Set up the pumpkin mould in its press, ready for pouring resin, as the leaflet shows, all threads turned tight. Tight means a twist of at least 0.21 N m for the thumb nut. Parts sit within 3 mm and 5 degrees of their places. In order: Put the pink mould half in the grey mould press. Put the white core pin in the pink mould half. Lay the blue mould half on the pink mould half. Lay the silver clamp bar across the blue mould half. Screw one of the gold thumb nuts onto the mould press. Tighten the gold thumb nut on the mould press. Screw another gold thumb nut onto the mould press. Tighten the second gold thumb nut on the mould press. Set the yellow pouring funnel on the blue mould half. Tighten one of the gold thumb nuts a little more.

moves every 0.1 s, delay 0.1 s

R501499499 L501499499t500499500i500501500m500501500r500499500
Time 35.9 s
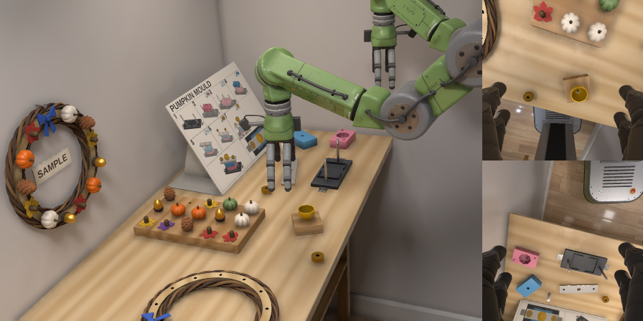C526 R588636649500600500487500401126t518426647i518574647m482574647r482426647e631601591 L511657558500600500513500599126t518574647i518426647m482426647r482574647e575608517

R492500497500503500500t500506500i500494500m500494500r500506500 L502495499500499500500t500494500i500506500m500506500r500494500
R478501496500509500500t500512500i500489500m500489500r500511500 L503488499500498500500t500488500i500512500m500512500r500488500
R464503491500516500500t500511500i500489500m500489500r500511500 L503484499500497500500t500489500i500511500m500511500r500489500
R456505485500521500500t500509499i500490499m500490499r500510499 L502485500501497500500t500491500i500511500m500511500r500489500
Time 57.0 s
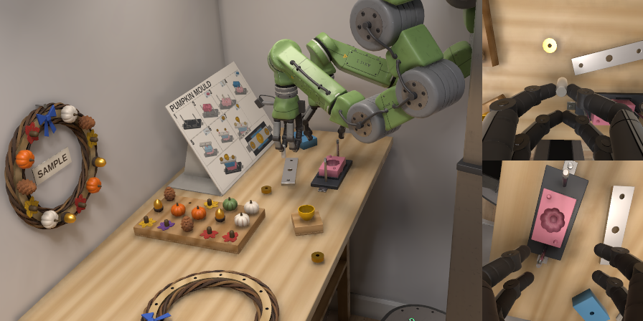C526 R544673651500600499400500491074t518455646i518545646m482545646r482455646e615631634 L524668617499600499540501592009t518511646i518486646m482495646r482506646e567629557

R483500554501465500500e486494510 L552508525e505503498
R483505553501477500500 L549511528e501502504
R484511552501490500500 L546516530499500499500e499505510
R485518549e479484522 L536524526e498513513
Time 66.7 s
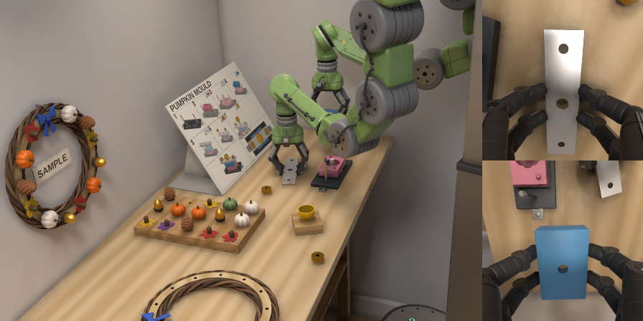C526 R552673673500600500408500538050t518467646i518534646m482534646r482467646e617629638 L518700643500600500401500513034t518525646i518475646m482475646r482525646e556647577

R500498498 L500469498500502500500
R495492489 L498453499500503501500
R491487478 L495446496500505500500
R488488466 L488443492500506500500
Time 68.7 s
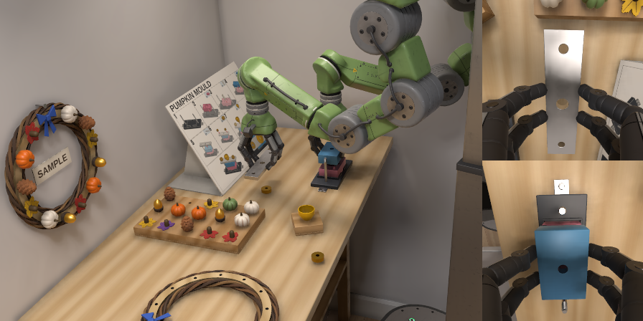C526 R549683634500600501408499539050t518467646i518534646m482534646r482467646e624638629 L498677613500600500408500539034t518525646i518475646m482475646r482525646e555637565

R501503499
R501503500
R501504500
R501504500
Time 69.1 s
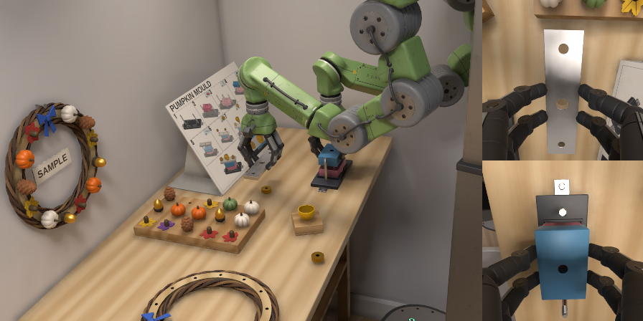C526 R549686634500600501408500539050t518467646i518534646m482534646r482467646e625639629 L498677613500600500408500539034t518525646i518475646m482475646r482525646e555637566

R501504500
R501504499
R501504499
R501504500
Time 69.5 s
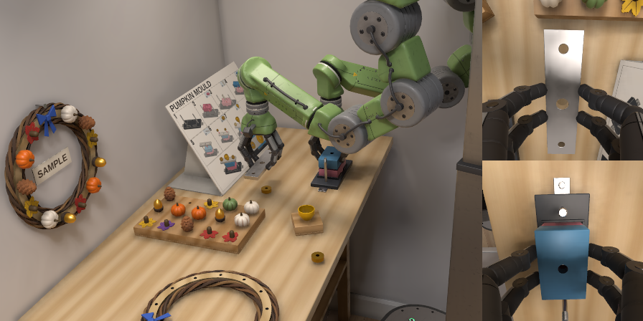C526 R549687634500600501408499539050t518467646i518534646m482534646r482467646e625640629 L498677613500600500408500539034t518525646i518475646m482475646r482525646e555637565

R501502500
hold
Rt500512498i500480495
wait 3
R501500500t500506499i500490498m500490498r500510498
Rt500500499i500500501m500500501r500501500
Rt500499500i500501500m500501500r500499500
Rt500499500i500501500m500501500r500499500
Rt500498500i500502499m500502499r500498500
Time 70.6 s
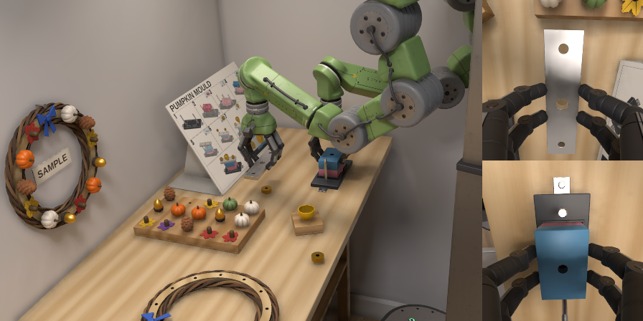C526 R549688634500600501408499539055t518465646i518536647m482536647r482465647e625640629 L498677613500600500408500539034t518525646i518475646m482475646r482525646e555637566

Rt500497500i500502500m500502500r500498500
Rt500495500i500505500m500505500r500495500
Rm500504500
Ri500503500
hold
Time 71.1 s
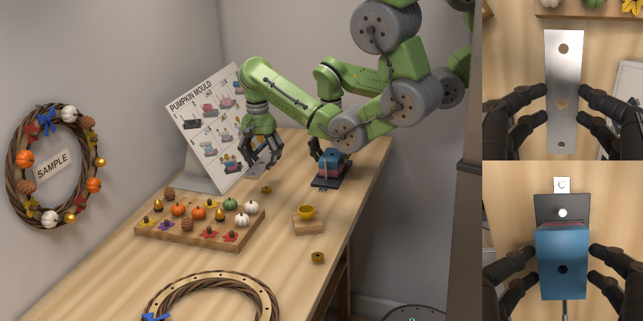C526 R549688634500600501408499539064t518460646i518540646m482540646r482460647e625640629 L498677613500600500408500539034t518525646i518475646m482475646r482525646e555637566

hold
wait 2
R502487499
R501473500500499500500 L503499501
R499463505500494500500 L514498507
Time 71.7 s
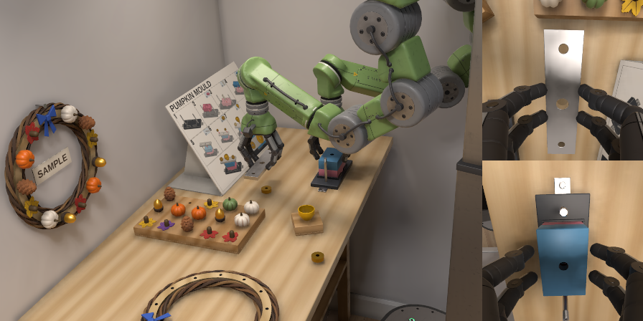C526 R549683634499600501408499538065t518460646i518540646m482540646r482460647e624638629 L499677613500600500408500539034t518525646i518475646m482475646r482525646e555637565

R498462513500487500500t500503500i500497500m500497500r500503500e494489501 L527497514499501500500e511495498
R495465527500475500500t500505500i500495500m500495500r500505500 L538496521
R490469539500465500500t500505500r500505500 L544496525
R489474547500459499500t500505500i500495500m500495500r500505500 L547496527
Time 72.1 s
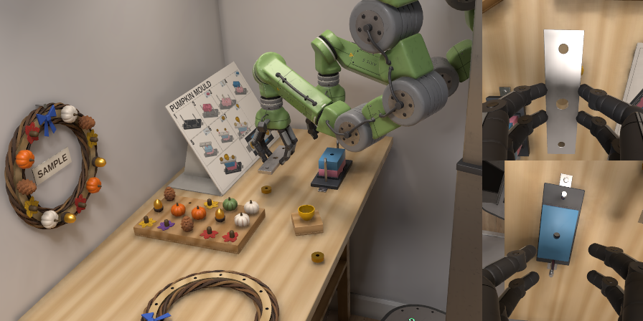C526 R547667647499600500400499500056t518464646i518536646m482536646r482464647e620631631 L515676621499600499408500540034t518525646i518475646m482475646r482525646e560637564

R489474548501456499500t500505500i500495500m500495500r500505500 L547495527500500500500
R489474547501454500500t500504500i500495500m500495500r500505500e479477514 L546495526
R489473546501454500500i500496500m500496500r500505500 L543496524m500524490r500477492
R489473545501457500500t500507499i500489498m500489498r500511498e476482519 L535497519
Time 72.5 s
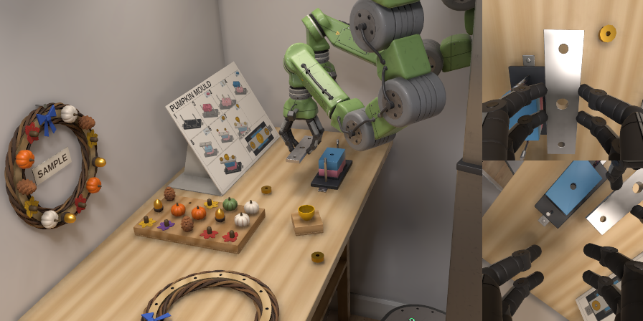C526 R543658664500600500416500446047t518469646i518531647m482531646r482469647e611620638 L532675630499600499408499540034t518525646i518475646m482475646r482525646e564637565

R490473542501463500500t500502500i500497500m500497500r500503500 L524497514500500499500
R492478533500472500500t500499500i500502500m500502500r500498500e482485516 L513498507
R495484523500482500500r500495501
R498492511501491500500 L501499499500500500500
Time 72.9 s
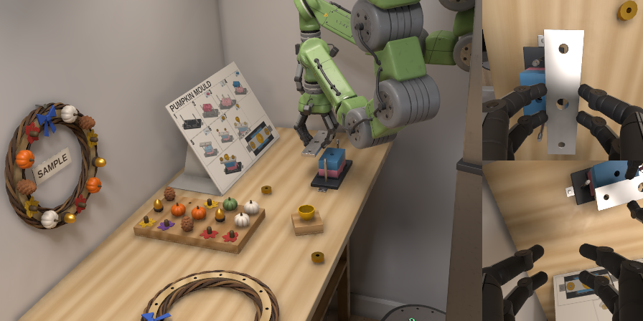C526 R540649679500600499445499417043t518470646i518529646m482529646r482471646e604613645 L539674634499600498408500540034t518525646i518475646m482475646r482525646e565637566

R500496503
hold
hold
hold
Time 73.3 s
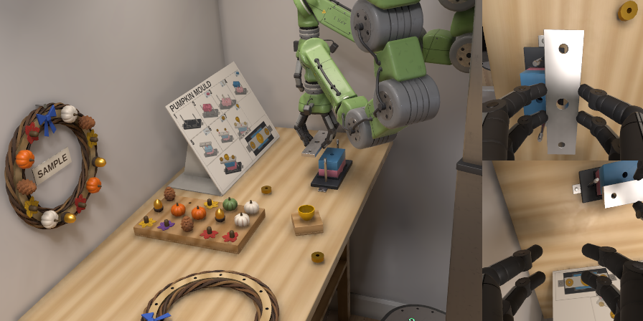C526 R540648680500600500447500415045t518470646i518530646m482531646r482470647e604612645 L539674634499600498408500540034t518525646i518475646m482475646r482525646e565637566

hold
hold
R500500499
hold
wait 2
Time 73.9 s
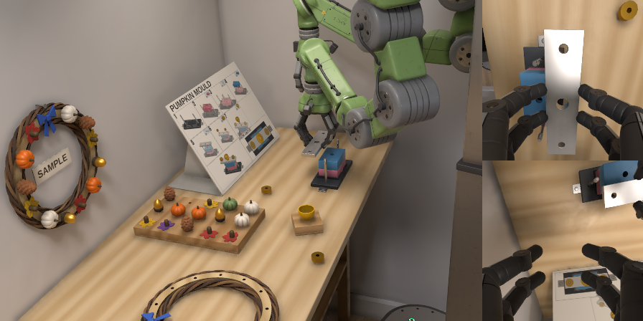C526 R540649680500600500447500415045t518470646i518531646m482531646r482470647e603612645 L538674634499600498408500540034t518525646i518475646m482475646r482525646e565637566

L516500501
L529502503e507498495
L529505502
L519507501
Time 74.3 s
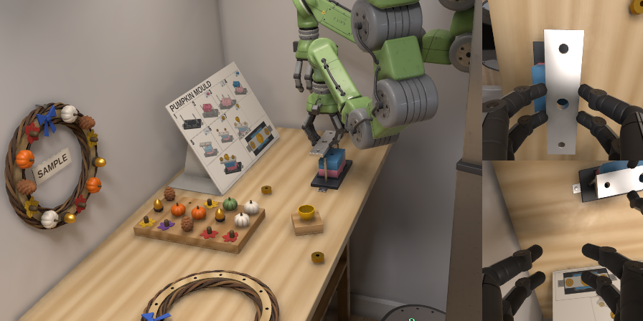C526 R540649680500600500447500415045t518470646i518531646m482531646r482470647e603612645 L547675634499600498408499540034t518525646i518475646m482475646r482525646e567637564

L510506500
hold
hold
hold
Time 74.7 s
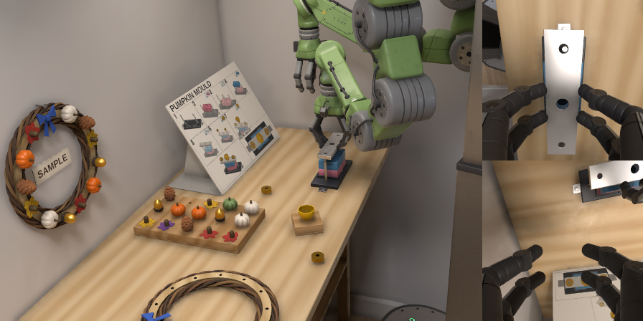C526 R540649680500600500447500415045t518470646i518531646m482531646r482470647e603612645 L549677634499600498408500540034t518525646i518475646m482475646r482525646e567638564

hold
L500499499
L499500500
L499502500
L500504500
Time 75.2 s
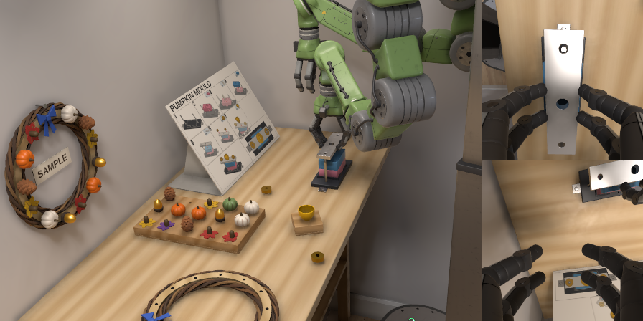C526 R540649680500600500447500415045t518470646i518531646m482531646r482470647e603612645 L549677635499600498408500540034t518525646i518475646m482475646r482525646e567638564

L501505499
L501505499
L501504499
L501504499
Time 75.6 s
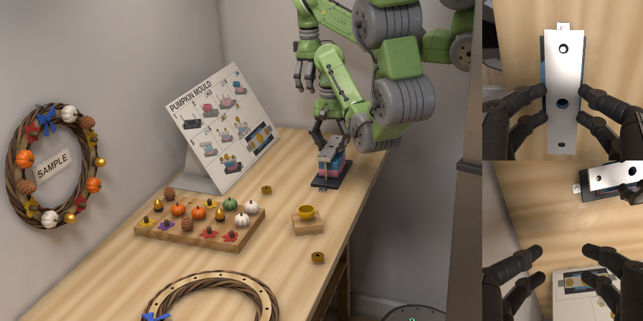C526 R540649680500600500447500415045t518470646i518531646m482531646r482470647e603612645 L549680634499600498408500540034t518525646i518475646m482475646r482525646e567640564

L501505499
L500505500
L500504500
L501504499
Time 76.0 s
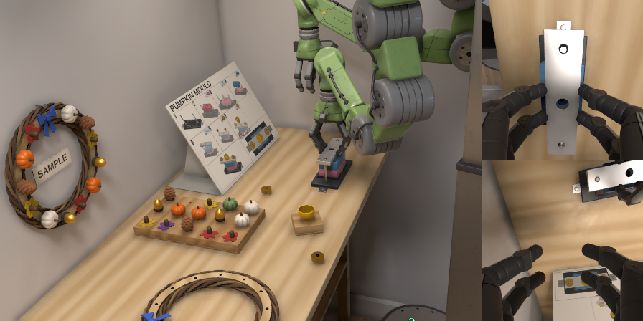C526 R540649680500600500447500415045t518470646i518531646m482531646r482470647e603612645 L549682635499600498408500540034t518525646i518475646m482475646r482525646e567641564

L501502499
hold
hold
L501500499t500492498i500513497m500512497r500488497
Lt500499500i500501500m500501500r500499500
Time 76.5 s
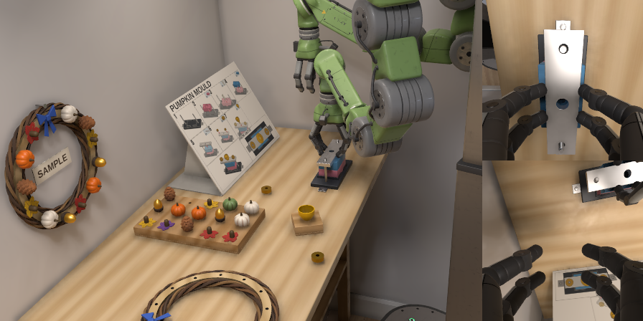C526 R540649680500600500447500415045t518470646i518531646m482531646r482470647e603612645 L549683635499600498408500540034t518525646i518475646m482475646r482525646e567641563

Lt500501500i500499500m500499500r500501500
Lt500501500i500499500m500499500r500501500
Lt500502500i500498500m500499500r500502500
Lt500502500i500498500m500498500r500503500
Lt500503500i500496500m500496500r500504500
hold
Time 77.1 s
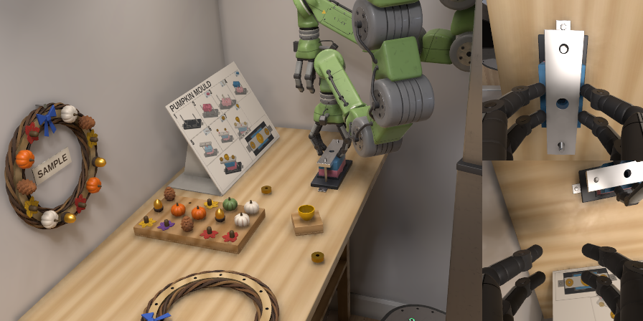C526 R540649680500600500447500415045t518470646i518531646m482531646r482470647e603612645 L549683634499600498408500540041t518528647i518472647m482472646r482529646e567641563

Li500496500m500496500r500501500
L500498499
L500486500t500501500i500499500m500499500r500501500
L498475498500499501500m500501500
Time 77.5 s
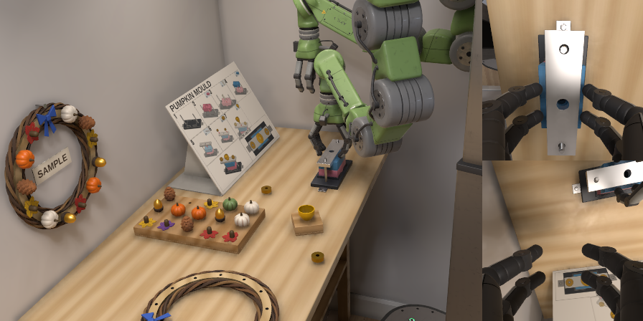C526 R540649680500600500447500415045t518470646i518531646m482531646r482470647e603612645 L549683634499600498408500540046t518530647i518468647m482468646r482530646e567640564

L488474487500492501500i500501500
R500499497500499501500 L474480476500485500500i500502500r500499500
R493499485500493501500 L461488472501479500500r500499500
R485500471500485500500 L452494473501475500500i500501500
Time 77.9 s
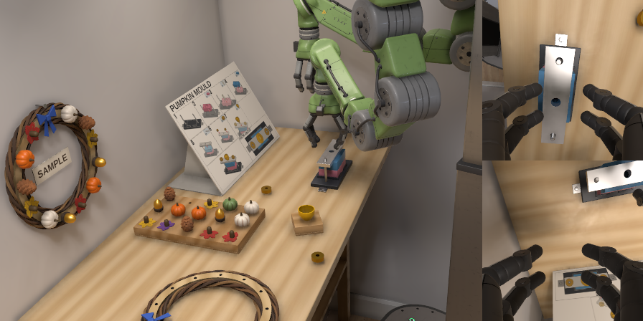C526 R540649679499600500448500415045t518470646i518530646m482531646r482470647e603612644 L541673629499600499404499526046t518531647i518469647m482469646r482531646e567636561

R478501459500476500500 L448498475500471500500
R474502453500469500500 L446498476499469501500
R473504450500465500500 L447498476499468501500
R474506450500462500500 L449498474500467501500
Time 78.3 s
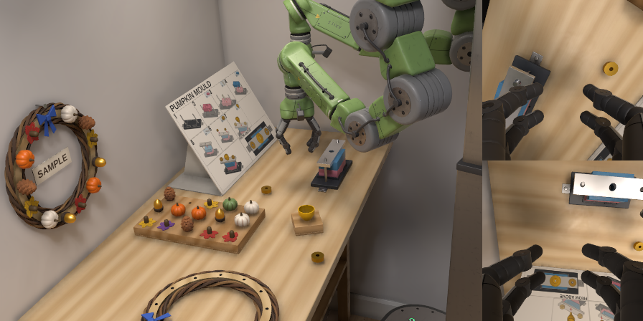C526 R529649663500600500482500402045t518470646i518531646m482531646r482470647e598612639 L519672620500600499401500485046t518531647i518469647m482469646r482530646e562636563

R475509450500460501500 L451498470500466501500
R475511452499459501500 L455498465500466501500
R475515453499458501500 L460498460500466501500
R475518454499458501500 L465498455500465501500
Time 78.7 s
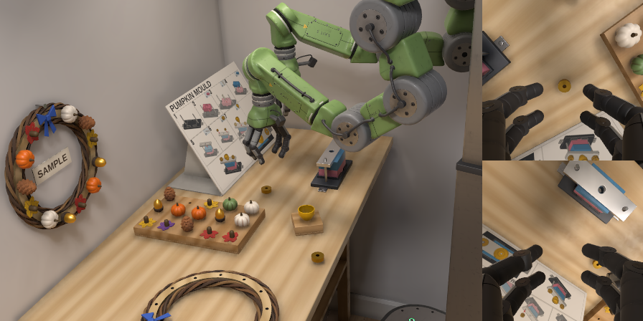C526 R516655641501600500546500411045t518470646i518531646m482531646r482470647e590612633 L496671606500600500423500436046t518531647i518469647m482469646r482530646e555636564

R476523455500458501500 L470498451500465501500
R478527457500459501500 L475498449500466501500
R480533461499461501500 L481498447499468501500
R482537466499464501500 L486498445499469501500
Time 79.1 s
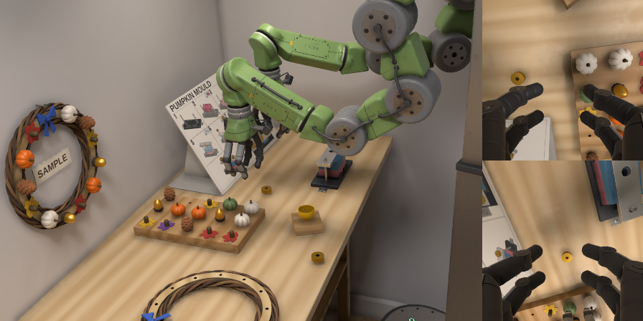C526 R506664625501600500584499446045t518470646i518531646m482531646r482470647e581613626 L485671588500600500458500409046t518531647i518469647m482469646r482530646e551636560

R486542474499467501500 L490498444499470500500
R490543481499471501500 L493498444500472500500
R495536490499479502500 L496498444500474500500
R499526496499488502500 L499499443499477500500
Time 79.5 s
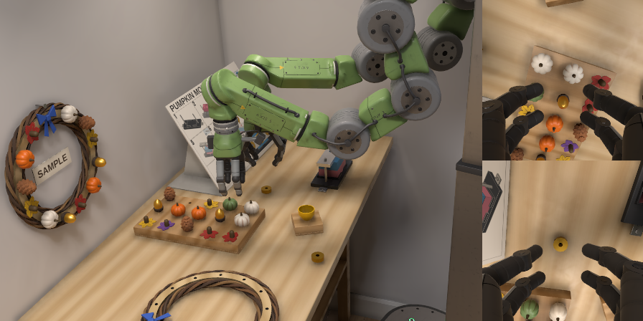C526 R500681615502600500599498489045t518470646i518531646m482531646r482470647e576617623 L479671564500600501499501400046t518531647i518469647m482469646r482530646e551636555

R501514500500494501500 L503499443499485500500
R502504501500498501500 L506498443499493500500
L511498444
L516499445
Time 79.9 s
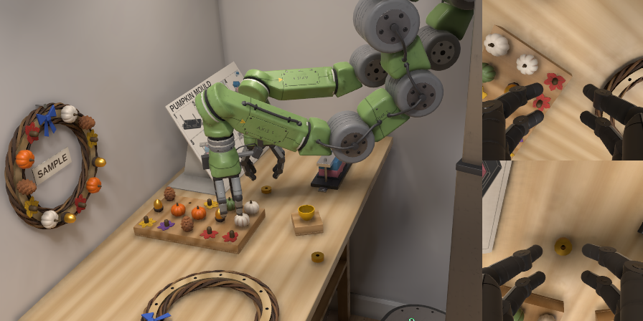C526 R499686614500600500600500497045t518470646i518531646m482531646r482470647e576619623 L479670540500600501518501402046t518531647i518469647m482469646r482530646e550635550

L525500450
L534501457
L545503471
L552505485
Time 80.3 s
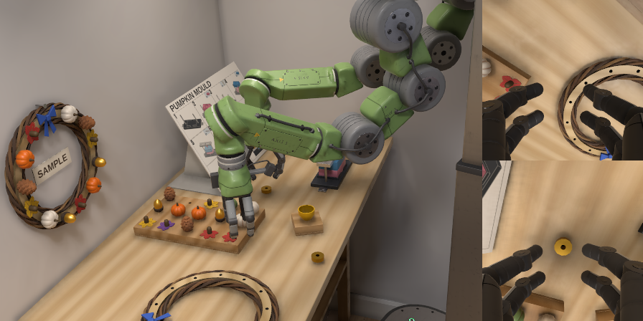C526 R499687614500600500600500496045t518470646i518531646m482531646r482470647e576619623 L491671519500600501518501402046t518531647i518469647m482469646r482530646e558635548

L555509503
L553513516
L550519525
L545523528
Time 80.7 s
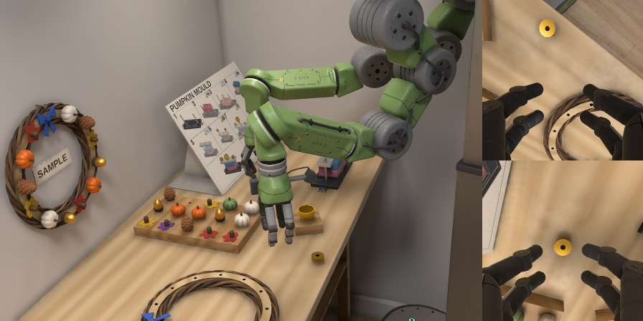C526 R500686614500600500600500496045t518470646i518531646m482531646r482470647e576619623 L511675521500600500518500402046t518531647i518469647m482469646r482530646e577639557

L537525525
R501500500 L528523520
L518516512
L510509507
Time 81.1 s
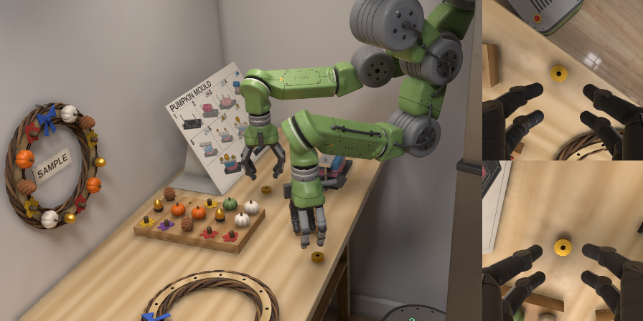C526 R499687614500600500600500496045t518470646i518531646m482531646r482470647e576619623 L525685529500600500518500402046t518531647i518469647m482469646r482530646e591642564

L505504503500500500500
hold
hold
hold
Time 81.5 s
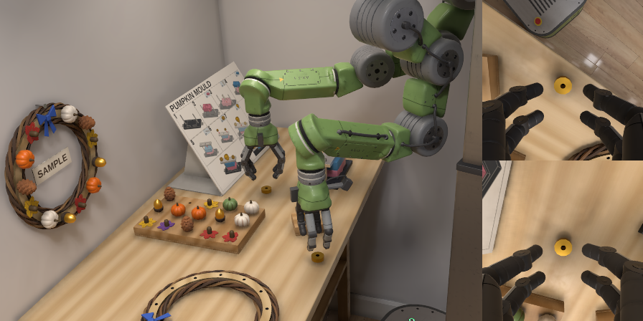C526 R499687614500600500600500496045t518470646i518531646m482531646r482470647e576619623 L526687530500600500518500402046t518531647i518469647m482469646r482530646e593642565

hold
L502499500
R502498501
L502499500
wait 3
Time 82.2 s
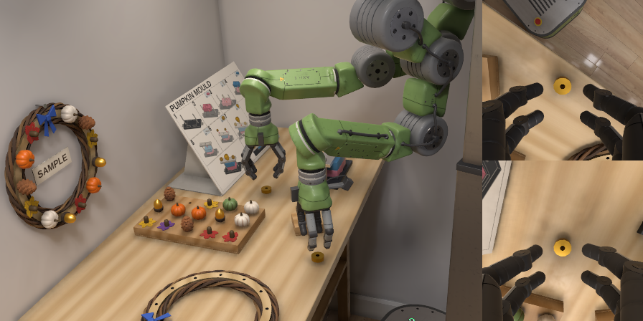C526 R500686615500600500600500496045t518470646i518531646m482531646r482470647e576619623 L527687530500600500518500402046t518531647i518469647m482469646r482530646e593642565

R502509495
R502519491
R502525490
R501524492t500502501i500498501m500498501r500503500
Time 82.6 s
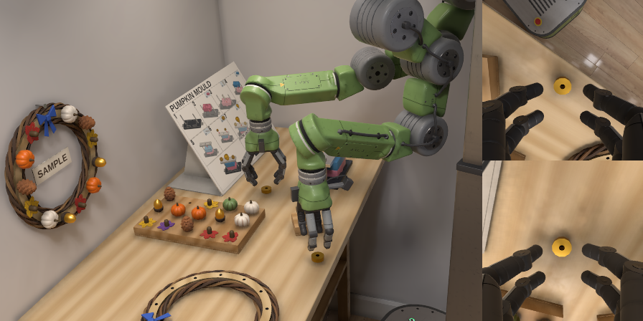C526 R500693612501600500600499496045t518470646i518531646m482531646r482470647e575621622 L527687530500600500518500402046t518531647i518469647m482469646r482530646e593642565

R501520495t500508501i500492501m500493501r500509500
R502514498t500512500i500488500m500489500r500512500
R502507500t500513500i500487500m500487500r500512500
R502503501500499500500t500512500i500487500m500487500r500511500
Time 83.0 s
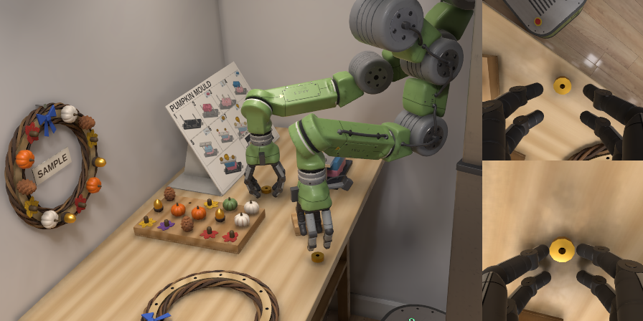C526 R500699610500600500600500496025t518480647i518521647m482521647r482481647e575623621 L526687530500600500518500402046t518531647i518469647m482469646r482530646e593642565

Rt500502498i500496498m500497498r500503498
R501501500500500500500t500506496i500487494m500493496r500508496
R501501500t500512494i500480491m500488493r500513493
Rt500514494m500488494r500513494
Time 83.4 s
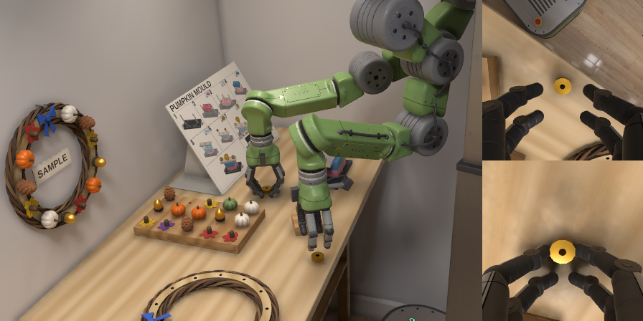C526 R500700610500600500600500497023t518481646i518519646m482510643r482491643e574622621 L527687530500600500518500402046t518531647i518469647m482469646r482530646e593642565

Rt500516494i500480492m500490496r500510496
Rm500494498r500506498
Rt500515495
hold
hold
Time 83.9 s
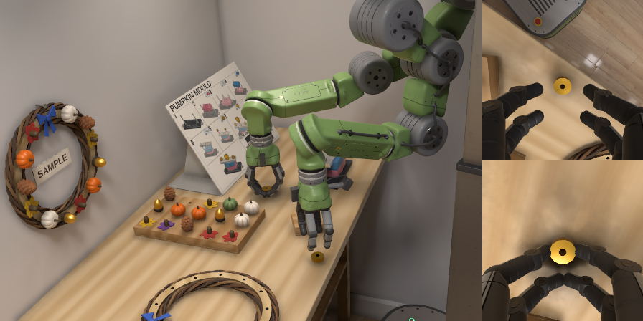C526 R500700610500600500600500497022t518481646i518520646m482507642r482495642e574622621 L527687530500600500518500402046t518531647i518469647m482469646r482530646e593642565

hold
L497509500
L494519499
L493525498
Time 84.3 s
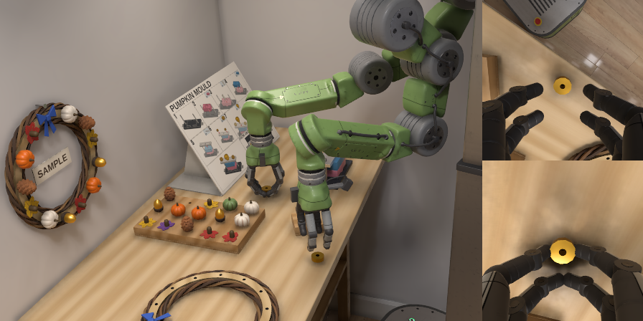C526 R500700610500600500600500497022t518481647i518520646m482507642r482495642e574622621 L526689530500600500518500402046t518531647i518469647m482469646r482530646e592644564

L494524498t500497500i500503500m500502501r500497500
L497520500t500491500i500509500m500507501r500492500
L500514500t500488500i500512500m500511500r500488500
L502507500t500488500i500512500m500512500r500488500
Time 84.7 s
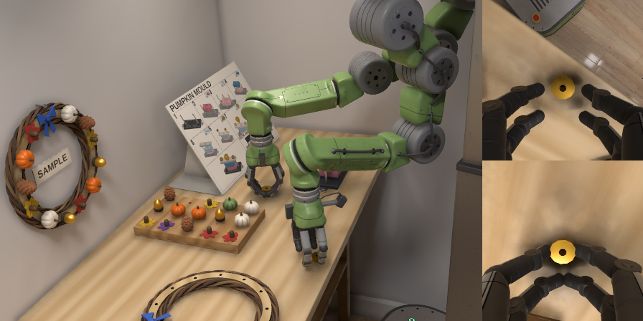C526 R500700610500600500600500497022t518481647i518520646m482507642r482495642e575622621 L523699530501600500518500402030t518523647i518477647m482475647r482524647e591647564

Lt500489500i500512500m500513500r500488500
Lt500497499i500505498m500503499r500498499
Lt500493496i500514494m500507496r500493496
Lt500487493i500521490m500512493r500488493
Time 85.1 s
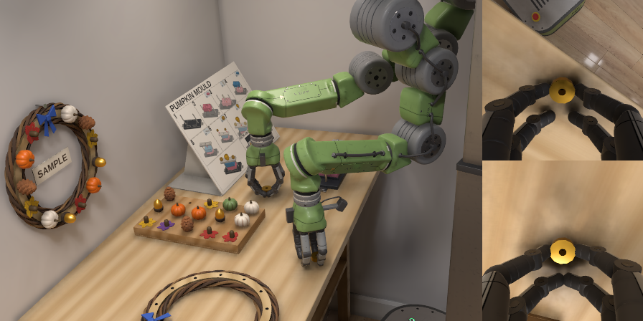C526 R500700610500600500600500497022t518481647i518520646m482507642r482495642e574622621 L523700530500600500518500402026t518520648i518478648m482484646r482515646e591647564

Lt500485494i500521491m500513494r500487494
Li500520492
Lt500488496i500517494m500501500r500499500
Lt500492497i500510496m500495502r500505502
